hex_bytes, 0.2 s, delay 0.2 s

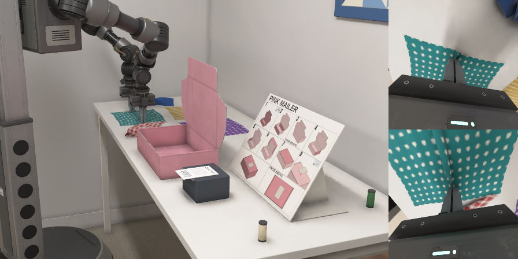R -237 618 2194, 0 100 0, 93 0 37, 2. L -309 619 2375, 0 100 0, 93 0 37, 2. Base. Camera 1412, 0 29 96, 100 -1 0

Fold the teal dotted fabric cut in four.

806801762800800800F948018047647FD7FD81CF9D800800800
